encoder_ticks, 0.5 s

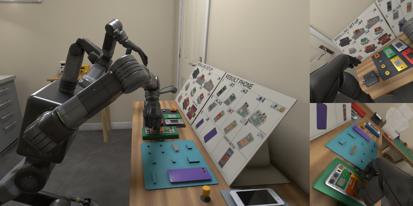R joints 147 1 -117 89 -61 108 -15, 495 -54 23, -1 -5 -100, -5 -100 5, 0, tips 18 35 107, 19 54 109, 6 45 63, -10 43 56, -22 42 51. L joints 160 61 -76 107 103 -111 48, 419 291 271, 0 0 -100, -100 0 0, 96, tips 15 12 123, 21 -106 124, 4 -106 125, -13 -107 122, -28 -104 102. Torso joints 74. Base. Camera 387 -841 419, 12 94 -31, 99 -13 0
3722,2059,720,3065,1358,3278,1881,0,18,35,107,19,54,109,6,45,63,-10,43,56,-22,42,51,3870,2747,1180,3263,3224,781,2600,96,15,12,123,21,-106,124,4,-106,125,-13,-107,122,-28,-104,102,74,0,0,2048

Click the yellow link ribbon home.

3722,2060,720,3067,1358,3278,1881,8,18,31,106,18,63,108,6,43,70,-10,41,60,-22,41,54,3870,2747,1180,3263,3224,781,2600,96,15,12,123,21,-106,124,4,-106,125,-13,-107,122,-28,-104,102,74,0,0,2048
